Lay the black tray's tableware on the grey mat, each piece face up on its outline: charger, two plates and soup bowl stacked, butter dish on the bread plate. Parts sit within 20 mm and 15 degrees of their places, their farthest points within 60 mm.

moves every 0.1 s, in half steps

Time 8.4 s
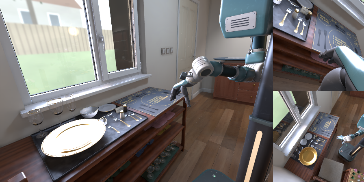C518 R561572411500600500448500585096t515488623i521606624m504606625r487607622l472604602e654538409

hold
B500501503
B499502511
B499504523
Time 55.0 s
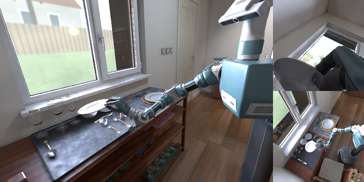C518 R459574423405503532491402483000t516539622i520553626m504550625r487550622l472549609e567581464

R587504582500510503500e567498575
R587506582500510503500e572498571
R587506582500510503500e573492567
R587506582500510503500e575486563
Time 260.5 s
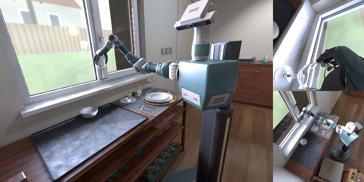C518 R431522532476591535417499445066t514507625i521588626m504588626r487583622l472585609e516532509

B496503470
B497502484
B499501492
B498502488
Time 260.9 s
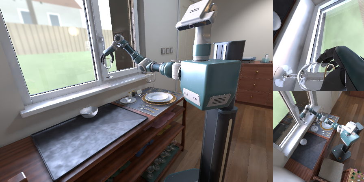C518 R440522541478591536413499450066t514507625i521588626m504588626r487583622l472585609e523532512

Rt501514500 B497503474
B495505458
B494507445
B493508436
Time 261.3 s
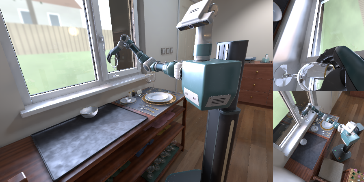C518 R456522555482591538409499459066t515507625i521588626m504588626r487583622l472585609e536532518

B492509428
B492510423
B492510419
B492510418
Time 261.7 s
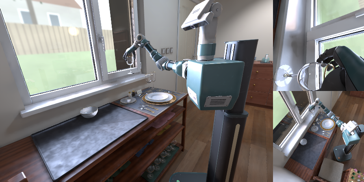C518 R494522577490591541402499479066t515507625i521588626m504588626r487583622l472585609e565532524

B492510419
B492510423
B492509430
B493507439
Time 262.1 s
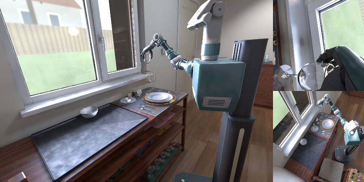C518 R538522592499591542400499500066t515507625i521588626m504588626r487583622l472585609e595532525

B494506450
B496504462
B498503476
hold
